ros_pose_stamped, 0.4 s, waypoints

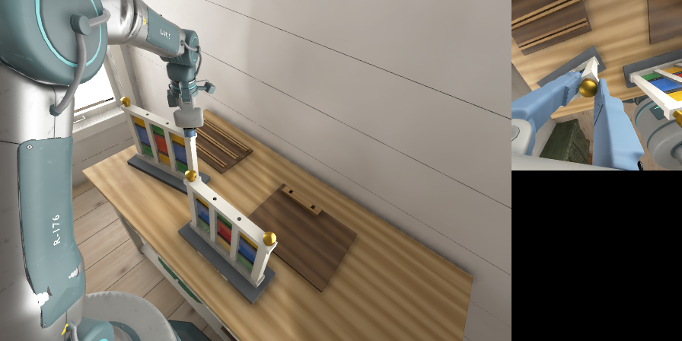R 542 251 1016, 1 0 -100, -64 -77 -1, 26. Base. Camera 141 -202 1500, 60 32 -73, 56 -82 11
pose: {position: {x: 0.5415, y: 0.2513, z: 1.0155}, orientation: {x: -0.940, y: 0.342, z: -0.006, w: 0.001}}
gripper: {position: 0.0265}
base: {forward: 0.0000, left: 0.0000, turn_left: 0.000}

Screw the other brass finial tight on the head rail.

pose: {position: {x: 0.5376, y: 0.2628, z: 1.0150}, orientation: {x: -0.666, y: 0.746, z: -0.004, w: 0.004}}
gripper: {position: 0.0000}
